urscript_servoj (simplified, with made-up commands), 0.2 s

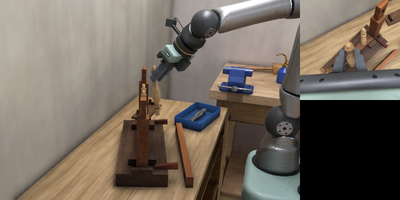R joints -4 -11 31 112 -28 53 71, 432 190 265, 62 -12 -77, -34 -93 -13, 19. Torso joints 247. Base. Camera 134 1178 568, 29 -89 -34, -95 -31 2
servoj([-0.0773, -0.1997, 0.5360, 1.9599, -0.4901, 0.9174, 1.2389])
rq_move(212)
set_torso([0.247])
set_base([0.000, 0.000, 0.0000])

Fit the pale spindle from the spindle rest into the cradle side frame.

servoj([-0.0710, -0.1516, 0.7000, 2.0269, -0.7601, 0.8818, 1.4587])
rq_move(255)
